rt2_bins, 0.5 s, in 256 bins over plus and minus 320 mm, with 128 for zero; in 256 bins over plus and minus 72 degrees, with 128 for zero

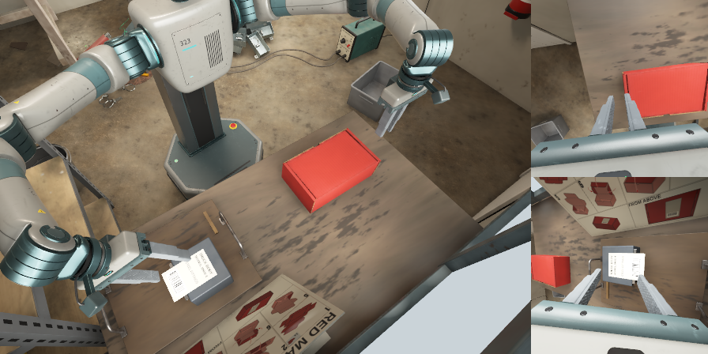R 686 -463 165, 17 44 -88, -22 -85 -47, 83. L 745 213 175, 0 0 -100, -10 -99 0, 24. Base. Camera 940 -400 811, -39 33 -86, 64 77 0

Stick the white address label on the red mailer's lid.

0 128 126 126 128 129 128 90 128 128 128 128 128 128 208 128 128 128
